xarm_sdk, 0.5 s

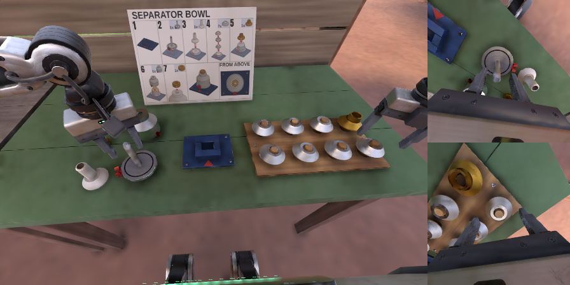R 383 -462 85, 0 0 -100, -50 -87 0, 86. L 360 193 106, 0 0 -100, -46 89 0, 48. Base. Head -3 52. Camera 116 -3 424, 62 -3 -78, -4 -100 0
right.set_servo_cartesian([382.6, -462.1, 84.6, 180.0, 0.0, -29.7])
right.set_gripper_position(665)
left.set_servo_cartesian([360.5, 192.6, 106.4, 179.9, -0.1, -152.5])
left.set_gripper_position(373)
base.move(0.0, 0.0, 0.0)
head.move(-2.6, 51.7)

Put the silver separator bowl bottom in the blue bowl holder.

right.set_servo_cartesian([382.5, -462.0, 84.7, 180.0, 0.0, -29.7])
left.set_servo_cartesian([361.2, 192.8, 105.3, 180.0, 0.0, -152.5])
left.set_gripper_position(82)
base.move(-0.2, 0.1, 0.0)
head.move(-2.5, 51.6)
